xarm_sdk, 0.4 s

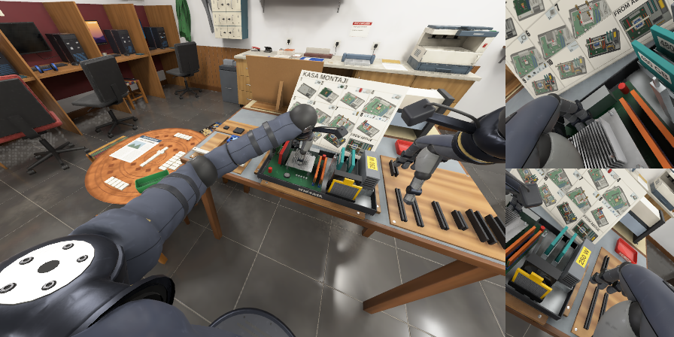R 499 -151 996, 0 0 -100, 100 0 0, 96, tips 15 -12 123, 21 106 124, 4 106 125, -13 107 122, -28 104 102. L 657 86 865, 1 0 -100, -100 -2 -1, 55, tips 15 -10 125, 24 -80 126, 6 -80 125, -10 -40 66, -22 -39 60. Base. Camera 125 36 1262, 66 32 -68, 44 -90 0
right.set_servo_cartesian([499.4, -151.1, 995.8, -180.0, 0.0, 90.0])
right.set_gripper_position(850)
right.move_thumb(15.0, -12.0, 123.1)
right.move_index(21.1, 105.6, 124.2)
right.move_middle(4.0, 106.3, 125.3)
right.move_ring(-12.5, 106.7, 121.6)
right.move_little(-28.1, 104.4, 102.2)
left.set_servo_cartesian([656.8, 85.7, 865.5, -179.7, -0.1, -88.8])
left.set_gripper_position(489)
left.move_thumb(14.9, -9.7, 124.8)
left.move_index(23.9, -79.9, 125.7)
left.move_middle(6.2, -79.9, 124.9)
left.move_ring(-9.9, -40.2, 66.1)
left.move_little(-21.6, -38.9, 59.6)
base.move(0.0, 0.0, 0.0)

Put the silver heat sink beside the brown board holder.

right.set_servo_cartesian([499.2, -151.1, 995.9, -180.0, 0.0, 90.0])
right.move_thumb(14.9, -12.0, 123.1)
left.set_servo_cartesian([656.5, 86.1, 870.5, -179.7, -0.1, -88.8])
left.set_gripper_position(330)
left.move_thumb(17.9, -48.3, 115.7)
left.move_index(21.7, -60.7, 121.6)
left.move_middle(5.4, -58.9, 119.9)
left.move_ring(-9.8, -40.2, 60.8)
left.move_little(-20.5, -39.5, 56.5)
